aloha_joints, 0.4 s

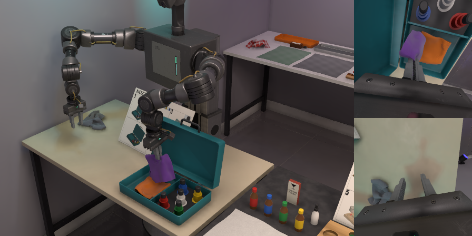R joints 99 34 -122 102 -62 2 -121, 515 -281 121, 0 0 -100, 99 12 0, 40. L joints 102 40 -119 117 -68 7 81, 430 286 152, -14 -2 -99, 98 12 -14, 4. Torso joints 792. Base. Camera 1457 1595 1230, -58 -67 -47, -75 66 -2
[1.785, 0.704, -2.079, 2.036, -1.194, 0.123, 1.409, 0.03, 1.734, 0.601, -2.133, 1.781, -1.087, 0.033, -2.111, 0.37, 0.792, 0.000, 0.000, 0.000]

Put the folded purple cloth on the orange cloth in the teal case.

[1.743, 0.667, -2.090, 1.895, -1.182, 0.165, 1.313, 0.05, 1.734, 0.602, -2.133, 1.781, -1.088, 0.033, -2.112, 0.37, 0.792, 0.000, 0.000, 0.000]
